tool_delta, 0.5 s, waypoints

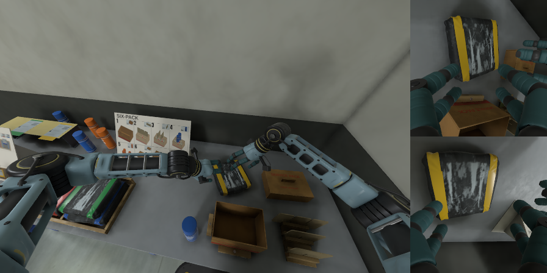R 158 519 360, -41 91 7, -87 -37 -33, 92, tips 19 -55 131, 19 53 132, -19 54 131, -19 -54 131. L 41 520 311, 56 77 31, 78 -61 10, 48, tips 19 33 131, 19 -32 131, -19 -32 131, -19 33 131. Base. Head 0 44. Camera 1529, 0 70 72, 100 0 0

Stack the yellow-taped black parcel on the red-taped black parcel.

R500477516501500500482t500507501i500493501m500492501r500509501 L506492526501500500482t500495499i500510498m500509498r500491499 B500500500
